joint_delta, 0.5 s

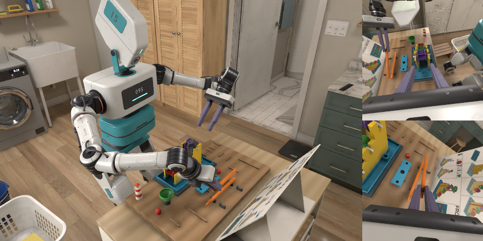R joints 77 33 -63 62 -82 75 -77, 649 -144 118, 22 58 -78, 95 7 32, 13. L joints 68 38 -44 95 -73 91 -42, 463 73 209, -9 -70 -71, -99 12 1, 48. Torso joints 323. Camera 987 -792 832, -52 69 -51, 81 59 -3

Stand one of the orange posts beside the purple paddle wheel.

R589512444661420556520488 L497501500502499498499500 T502
